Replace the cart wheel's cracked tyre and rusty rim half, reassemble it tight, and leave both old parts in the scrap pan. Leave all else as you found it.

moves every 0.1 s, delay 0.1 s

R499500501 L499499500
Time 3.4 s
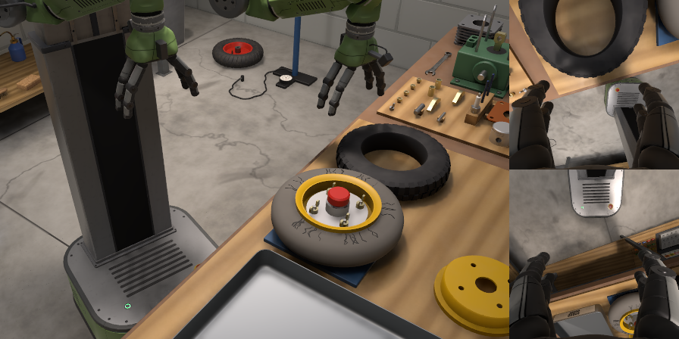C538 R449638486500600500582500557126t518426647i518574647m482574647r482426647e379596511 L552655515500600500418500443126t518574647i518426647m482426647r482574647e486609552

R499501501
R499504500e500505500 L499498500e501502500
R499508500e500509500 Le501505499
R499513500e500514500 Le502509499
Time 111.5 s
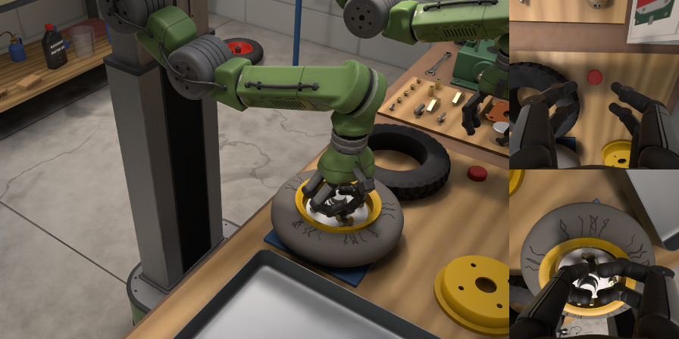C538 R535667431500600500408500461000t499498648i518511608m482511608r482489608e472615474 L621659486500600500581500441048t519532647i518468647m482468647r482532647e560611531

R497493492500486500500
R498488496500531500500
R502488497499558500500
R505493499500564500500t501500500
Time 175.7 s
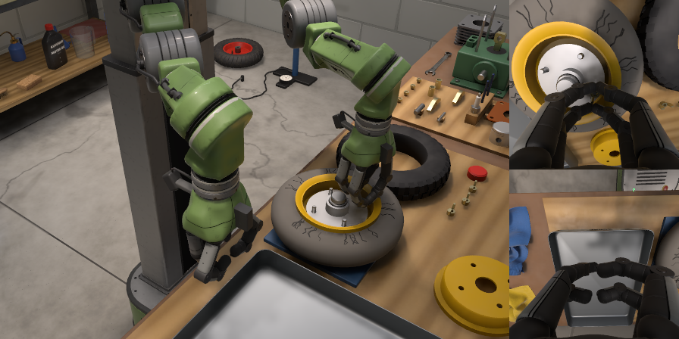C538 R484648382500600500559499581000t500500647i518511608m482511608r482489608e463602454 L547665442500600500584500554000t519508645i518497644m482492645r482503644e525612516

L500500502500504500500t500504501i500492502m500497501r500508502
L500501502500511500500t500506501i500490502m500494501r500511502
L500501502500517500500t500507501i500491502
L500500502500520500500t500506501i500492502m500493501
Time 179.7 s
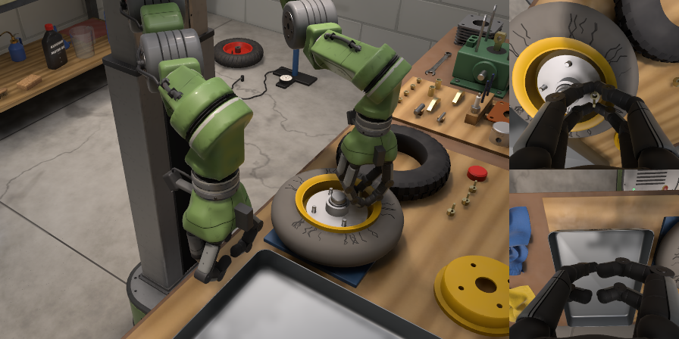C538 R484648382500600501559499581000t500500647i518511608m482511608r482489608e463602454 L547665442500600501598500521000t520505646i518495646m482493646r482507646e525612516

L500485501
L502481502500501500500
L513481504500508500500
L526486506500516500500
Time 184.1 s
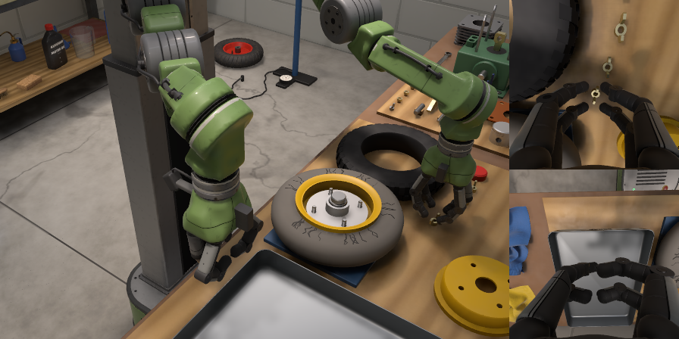C538 R484648382500600501559499581000t500500647i518511608m482511608r482489608e462602454 L587680448500600500581500441015t518516647i518484647m482484646r482516646e545607513

L498458501
L486455500
L468459496
L451469494
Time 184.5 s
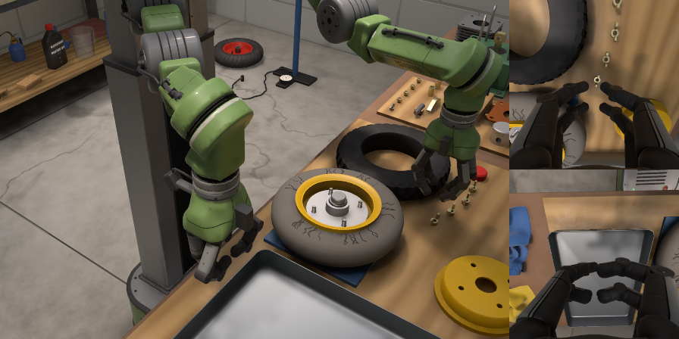C538 R484648382500600501559499581000t500500647i518511608m482511608r482489608e462602454 L584664448500600500581500441015t518516647i518484647m482484646r482516646e544607514

L441479492
L437486491
Re501499499 L436489491e472506497
L440490492
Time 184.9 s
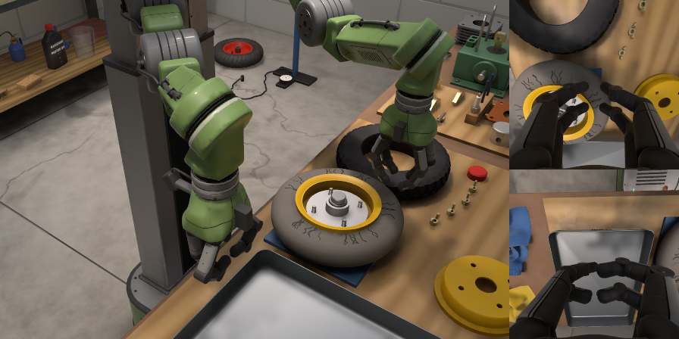C538 R484648382500600501559499581000t500500647i518511608m482511608r482489608e462602454 L560655444501600500581499441015t518516647i518484647m482484646r482516646e533610515

L446491493
L456492494
L466494496
L478496498
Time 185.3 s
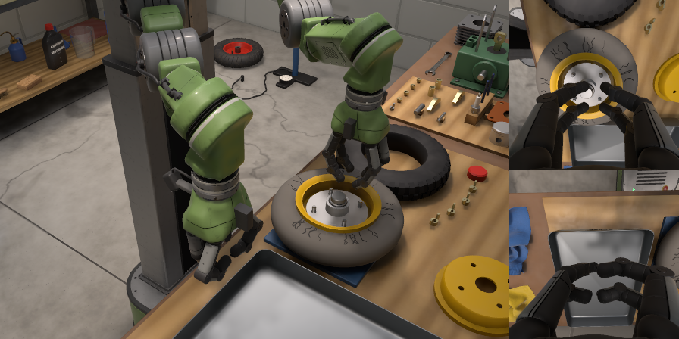C538 R484648382500600501559499581000t500500647i518511608m482511608r482489608e463602454 L540652441501600500581500441015t518516647i518484647m482484646r482516646e523610514

hold
hold
hold
hold
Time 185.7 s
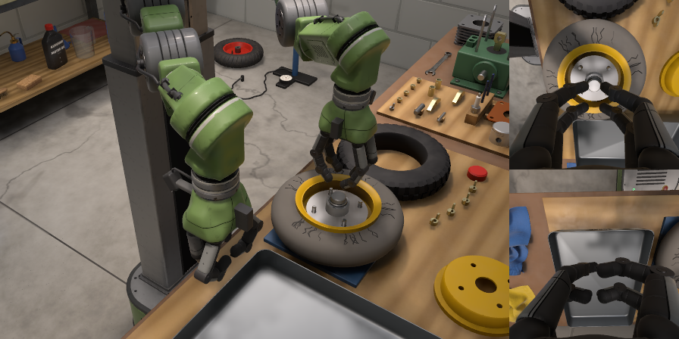C538 R484648382500600501559499581000t500500647i518511608m482511608r482489608e463602454 L536652441500600500581500441015t518516647i518484647m482484646r482516646e521610514

hold
Ri500500501m500500501r500500501
Rt503485505i500507513m500506513r500494513
Rt508452506i500534532m500533532r500467532
Rt514421493i500571528m500570528r500430528
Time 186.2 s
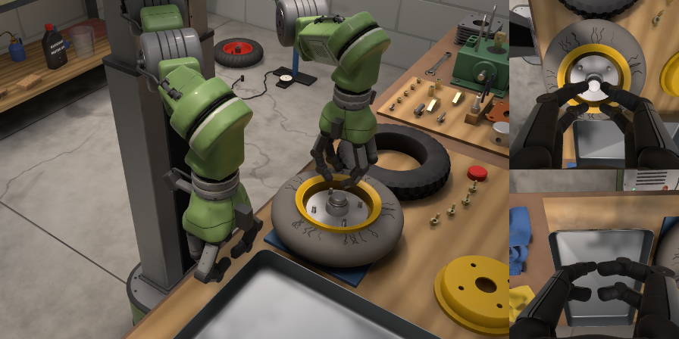C538 R484648382500600501559499581006t501492650i518514615m482514615r482486615e463602454 L536652441500600500581500441015t518516647i518484647m482484646r482516646e521610514

Rt514419477i500581508m500581508r500419508
Rt510444475i500559492m500559492r500441492
Rt506473482i500531486m500531486r500469486 L499499502
hold
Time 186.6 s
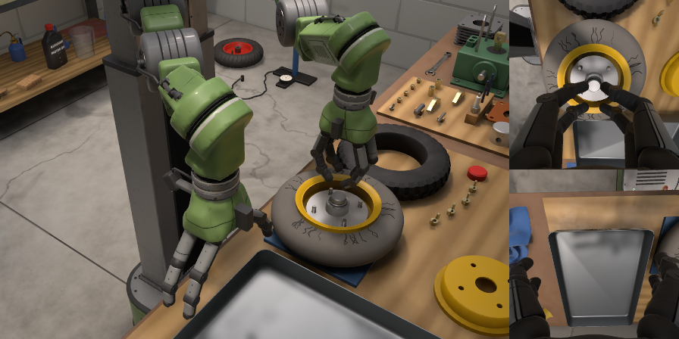C538 R484648382500600501559499581126t517404632i518595634m482595634r482405634e463602454 L536652441500600500581500441015t518516647i518484647m482484646r482516646e521610514

hold
Rm500503498 Lt500501500i500499500m500499500
Lt500513503i500487503m500487503r500513503
Lt500542503i500458503m500457503r500542503
Lt500569491i500430492m500430492r500570492
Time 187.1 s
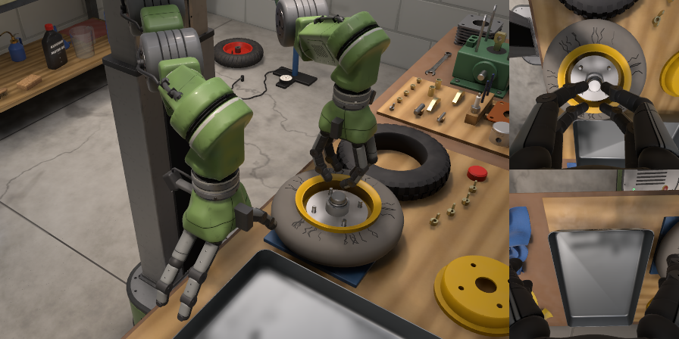C538 R484648382500600501559499581126t519399627i518602629m482602629r482400630e463602454 L536652441500600500581500441021t518519647i518482647m482482647r482518647e521610514

Lt500569479i500428480m500428480r500572480
Lt500546478i500449478m500450478r500550478
Lt500519486i500475484m500475484
Lt500506494
